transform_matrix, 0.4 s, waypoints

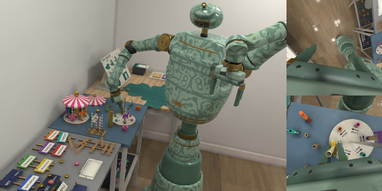R 202 -424 54, -33 18 -93, 48 88 0, 20. L 300 350 502, 0 0 -100, 0 -100 0, 110. Base. Camera 1250 880 948, -62 -66 -42, -76 65 11
right matrix: -0.812 0.482 -0.329 0.202 0.446 0.876 0.182 -0.424 0.376 0.001 -0.927 0.054; gripper: 0.020
left matrix: 1.000 0.001 0.000 0.300 0.001 -1.000 0.001 0.350 0.000 -0.001 -1.000 0.502; gripper: 0.110
base: 0.000 0.000 0.000

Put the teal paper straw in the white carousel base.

right matrix: -0.813 0.481 -0.327 0.203 0.446 0.876 0.182 -0.425 0.374 0.002 -0.927 0.130
